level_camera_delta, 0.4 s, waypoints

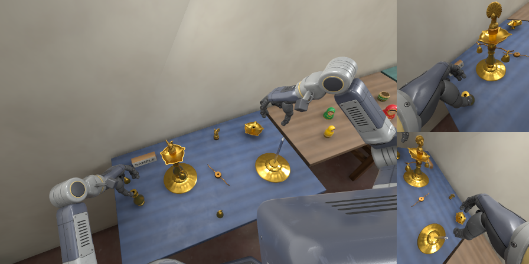R 213 537 491, 0 100 0, -73 0 68, 52, tips 15 13 125, 24 80 126, 6 81 125, -10 40 66, -21 39 60. L -293 695 344, 34 94 -1, -3 0 -100, 52, tips 15 -13 125, 24 -79 126, 6 -81 125, -10 -40 66, -21 -40 59. Base. Camera 842, -6 77 64, 100 8 0

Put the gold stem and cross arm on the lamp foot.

R414526479500445500486t499502500i500498500m500497500r500500499l500500500 L488515490500502498494t500497500i500503500m500504500r500500500l500500500 B500500500
